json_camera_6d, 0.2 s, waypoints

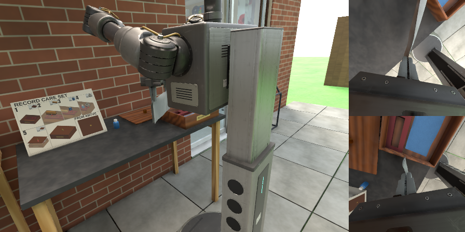R -47 -161 1179, 7 94 35, 95 5 -32, 2. L -110 -91 1005, 6 93 35, 95 5 -31, 2. Base. Camera 491, -7 -94 -35
{"right": {"position": [-0.047, -0.161, 1.179], "rotation": [0.312, -0.350, 0.883, 0.948, 0.050, -0.315], "gripper": 0.002}, "left": {"position": [-0.110, -0.091, 1.005], "rotation": [0.307, -0.354, 0.884, 0.950, 0.053, -0.309], "gripper": 0.002}, "base": [0.000, 0.000, 0.000]}

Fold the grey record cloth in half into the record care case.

{"right": {"position": [-0.047, -0.160, 1.179], "rotation": [0.312, -0.351, 0.883, 0.948, 0.049, -0.315], "gripper": 0.006}, "left": {"position": [-0.110, -0.091, 1.005], "rotation": [0.307, -0.355, 0.883, 0.950, 0.053, -0.309], "gripper": 0.005}, "base": [-0.021, 0.001, -0.106]}
